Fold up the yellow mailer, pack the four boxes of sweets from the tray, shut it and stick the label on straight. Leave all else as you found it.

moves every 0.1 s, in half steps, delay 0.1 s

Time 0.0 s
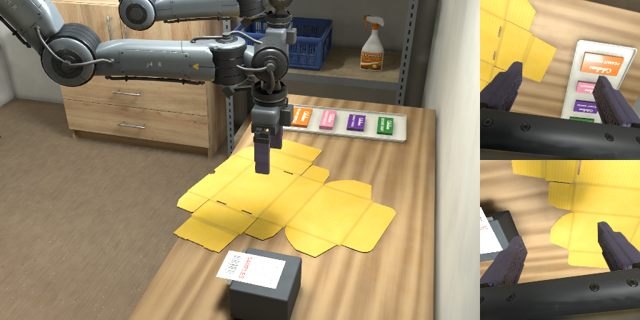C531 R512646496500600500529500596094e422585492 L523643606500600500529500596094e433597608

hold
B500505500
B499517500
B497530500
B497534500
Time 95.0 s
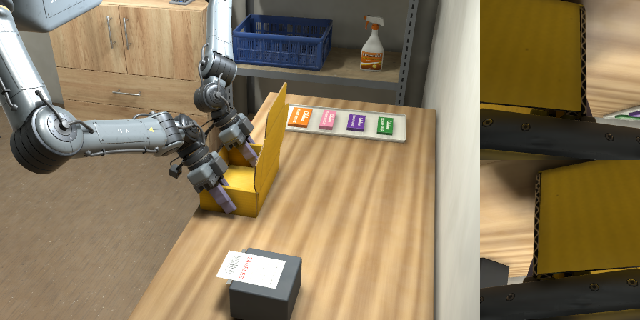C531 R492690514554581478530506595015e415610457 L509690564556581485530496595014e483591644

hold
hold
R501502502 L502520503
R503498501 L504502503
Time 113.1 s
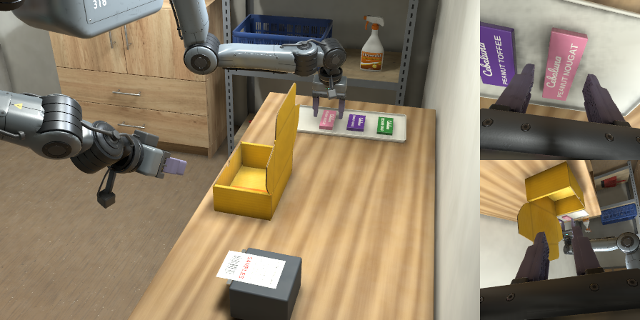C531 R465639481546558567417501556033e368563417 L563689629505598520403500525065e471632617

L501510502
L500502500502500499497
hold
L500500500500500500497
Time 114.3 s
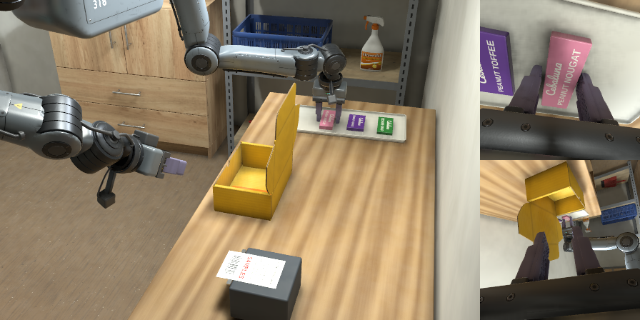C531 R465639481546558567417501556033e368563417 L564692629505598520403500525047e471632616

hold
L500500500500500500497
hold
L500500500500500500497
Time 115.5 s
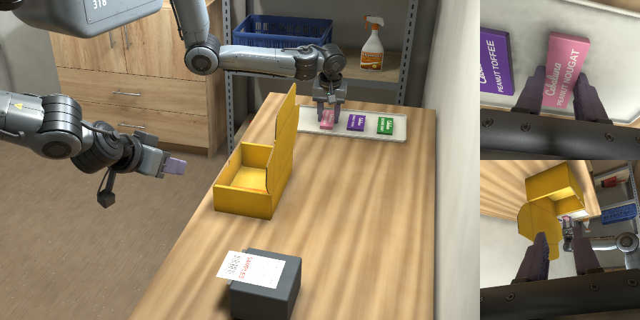C531 R465639481546558567417501556033e368563417 L564692629505598520403500525039e471632616

hold
hold
L499476498
L493452492500504500500
L471450473501524502500
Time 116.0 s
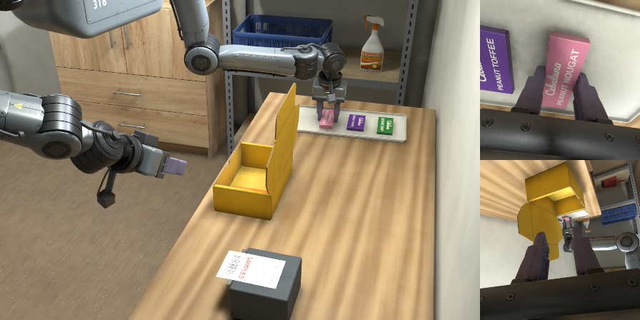C531 R465639480546558567417501556033e368563417 L563690630505598520403500525039e471632617

L445460450505546504500
L429464439506556506500
L431462438505558504500
L434462438505556504500
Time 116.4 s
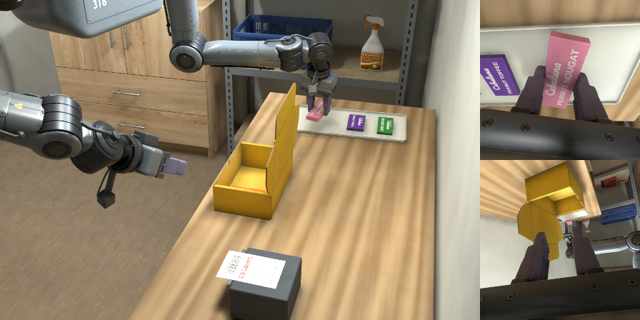C531 R465639480546558567417501556033e368563417 L553680620509597521414496551039e459631621

L432464439506556506500
L432464439506558506500e445486521
L434464438506558506500e452484520
L433464437506556506500
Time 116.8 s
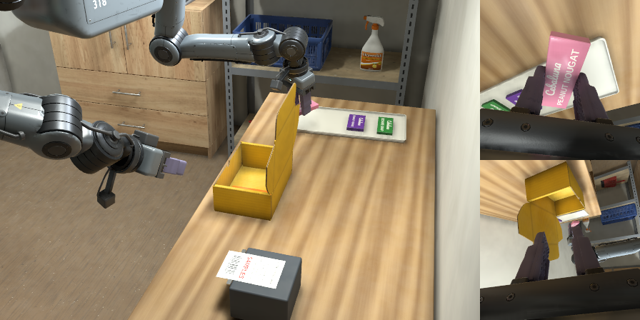C531 R465639481546558567417501556033e368563417 L538672607515597520444491583039e446628627

L434464434505556504500
L433470421503556505500
L435478403500552504500
L446492386496542505500
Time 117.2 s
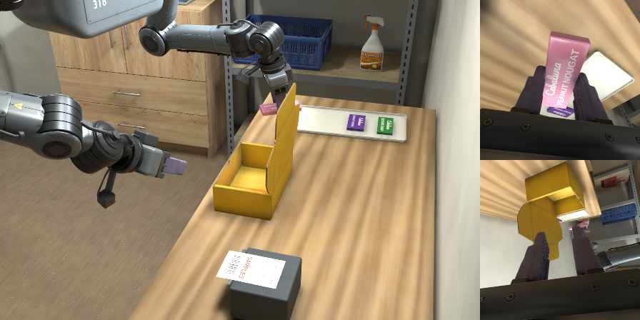C531 R465639481546558567417501556033e368563417 L525665595519597518479487597039e440624635

L454506377493532504500
L463516372491526500500
L468520372489522501500
L468522372489518501500
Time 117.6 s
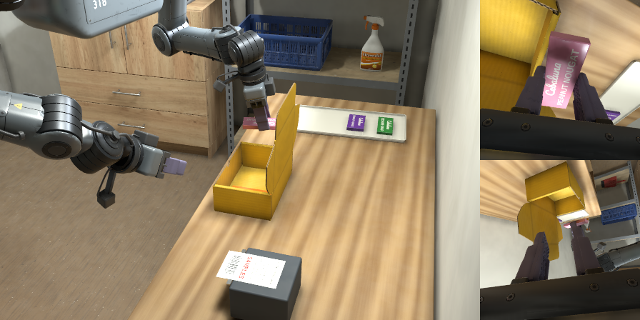C531 R465639481546558567417501556033e368563417 L512664566521597508511490599039e450626636

L467522367489518501500
L469522371489518501500
L471520379489518501500
L482512423
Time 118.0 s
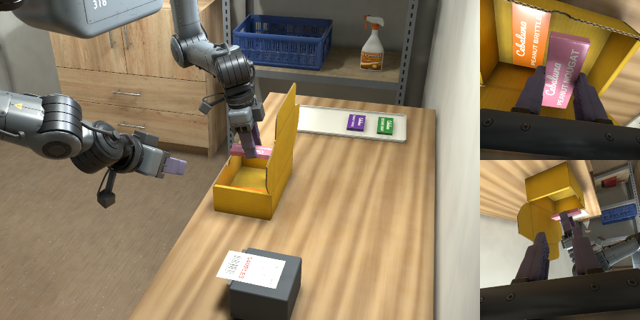C531 R465639481546558567417501556033e368563417 L504669538521598498524497597039e463631623

L494504473497504502500
hold
hold
hold
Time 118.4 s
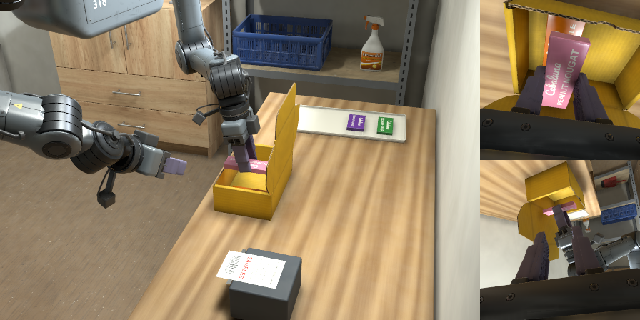C531 R465639481546558567417501556033e368563417 L502670529520598494530500596039e465632617

hold
L502500499
hold
L502500499
hold
